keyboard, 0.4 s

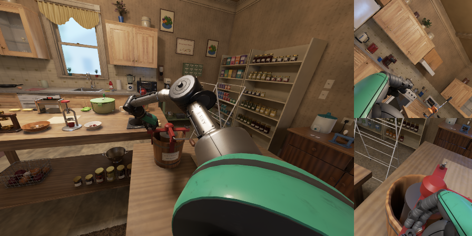R -147 329 669, -15 93 35, 93 1 37, 14, tips 16 31 124, 23 59 124, 6 61 124, -10 43 56, -22 42 51. L -557 143 -66, -45 -9 89, 85 25 46, 96, tips 15 12 123, 21 -106 124, 4 -106 125, -13 -107 122, -28 -104 102. Base. Head -60 18. Camera 1386, 3 35 94, 100 -7 0

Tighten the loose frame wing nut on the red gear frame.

R> s1 x13 thumb 0 -2 1 middle 0 1 1
